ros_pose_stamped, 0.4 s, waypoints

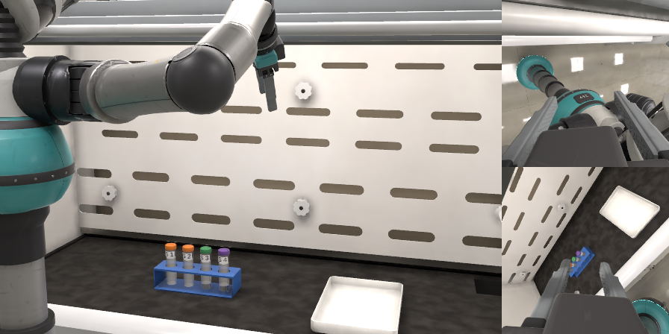R 259 -407 566, 68 7 -73, -61 -50 -62, 41. L 180 113 701, 0 -52 -85, 5 -85 52, 80. Camera -904 -717 661, 94 28 -19, 28 -96 0
right_pose: {position: {x: 0.2593, y: -0.4072, z: 0.5663}, orientation: {x: -0.811, y: 0.455, z: -0.302, w: 0.211}}
right_gripper: {position: 0.0407}
left_pose: {position: {x: 0.1801, y: 0.1131, z: 0.7011}, orientation: {x: 0.962, y: 0.025, z: -0.005, w: 0.272}}
left_gripper: {position: 0.0800}

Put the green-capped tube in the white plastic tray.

right_pose: {position: {x: 0.3477, y: -0.3585, z: 0.4562}, orientation: {x: -0.888, y: 0.304, z: -0.320, w: 0.127}}
left_pose: {position: {x: 0.1800, y: 0.1131, z: 0.7013}, orientation: {x: 0.962, y: 0.025, z: -0.005, w: 0.272}}
